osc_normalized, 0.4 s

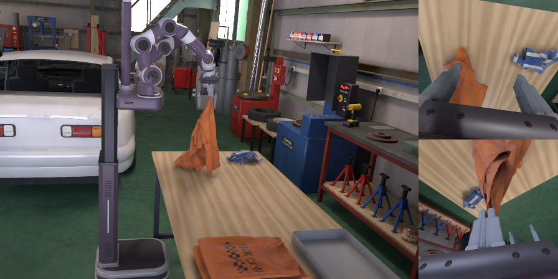R 423 -68 1307, 23 29 -93, -87 49 -6, 3. L 478 250 1171, 0 -15 -99, 100 -5 1, 92. Base. Camera -106 -2235 1654, 23 93 -27, 97 -22 7

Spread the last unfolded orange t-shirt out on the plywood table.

[0.021, -0.128, 0.331, 0.155, -0.117, -0.347, 0.89, -0.095, -0.059, 0.127, -0.073, 0.008, 0.024, -0.96, 0.000, 0.000, 0.000]
